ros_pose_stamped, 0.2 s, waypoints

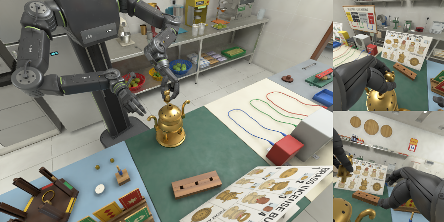R 594 -116 260, 66 24 -71, 71 -50 50, 46, tips 13 10 104, 20 69 106, 5 69 106, -8 34 56, -18 32 50. L 636 -12 296, 25 -58 -78, -86 -51 9, 16, tips 13 -24 105, 17 -54 106, 3 -52 106, -8 -33 56, -17 -33 50. Base. Camera 1008 -360 705, -54 48 -69, 70 72 -4
right_pose: {position: {x: 0.5937, y: -0.1155, z: 0.2602}, orientation: {x: 0.781, y: 0.495, z: 0.373, w: 0.081}}
right_gripper: {position: 0.0462}
right_thumb: {thumb_x: 0.0126, thumb_y: 0.0101, thumb_z: 0.1044}
right_index: {index_x: 0.0200, index_y: 0.0690, index_z: 0.1056}
right_middle: {middle_x: 0.0052, middle_y: 0.0687, middle_z: 0.1055}
right_ring: {ring_x: -0.0084, ring_y: 0.0336, ring_z: 0.0558}
right_little: {little_x: -0.0180, little_y: 0.0324, little_z: 0.0500}
left_pose: {position: {x: 0.6362, y: -0.0124, z: 0.2956}, orientation: {x: 0.827, y: -0.453, z: 0.265, w: 0.203}}
left_gripper: {position: 0.0158}
left_thumb: {thumb_x: 0.0128, thumb_y: -0.0242, thumb_z: 0.1048}
left_index: {index_x: 0.0171, index_y: -0.0536, index_z: 0.1057}
left_middle: {middle_x: 0.0029, middle_y: -0.0516, middle_z: 0.1055}
left_ring: {ring_x: -0.0082, ring_y: -0.0334, ring_z: 0.0557}
left_little: {little_x: -0.0174, little_y: -0.0325, little_z: 0.0501}
base: {forward: 0.0000, left: 0.0000, turn_left: 0.000}

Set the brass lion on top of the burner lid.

right_pose: {position: {x: 0.5942, y: -0.1154, z: 0.2600}, orientation: {x: 0.781, y: 0.496, z: 0.372, w: 0.082}}
right_gripper: {position: 0.0463}
right_thumb: {thumb_x: 0.0125, thumb_y: 0.0099, thumb_z: 0.1044}
right_ring: {ring_x: -0.0084, ring_y: 0.0336, ring_z: 0.0549}
right_little: {little_x: -0.0178, little_y: 0.0323, little_z: 0.0499}
left_pose: {position: {x: 0.6367, y: -0.0122, z: 0.2956}, orientation: {x: 0.827, y: -0.453, z: 0.265, w: 0.203}}
left_gripper: {position: 0.0011}
left_thumb: {thumb_x: 0.0130, thumb_y: -0.0407, thumb_z: 0.0998}
left_index: {index_x: 0.0170, index_y: -0.0461, index_z: 0.1033}
left_middle: {middle_x: 0.0039, middle_y: -0.0433, middle_z: 0.1021}
left_ring: {ring_x: -0.0083, ring_y: -0.0333, ring_z: 0.0557}
left_little: {little_x: -0.0180, little_y: -0.0325, little_z: 0.0502}
base: {forward: -0.0126, left: -0.0222, turn_left: 0.054}
